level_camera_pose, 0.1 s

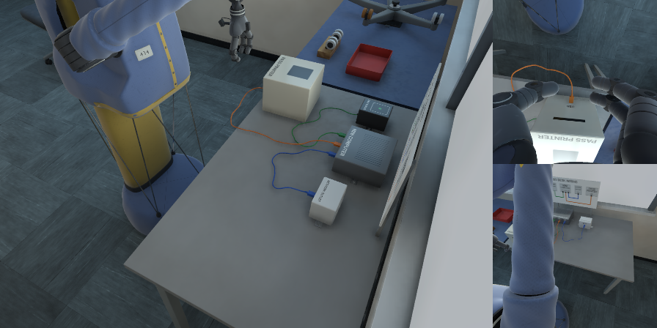R -33 799 1381, 5 100 -4, 39 1 92, 53, tips 0 -39 162, 15 37 164, -15 37 164. Base. Camera 976, -1 73 68, 100 1 0
R492700595505600496539501592053t500500500i500500500m500500500 B500500500

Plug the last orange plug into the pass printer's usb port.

R491699595505600496539502592053m500501500
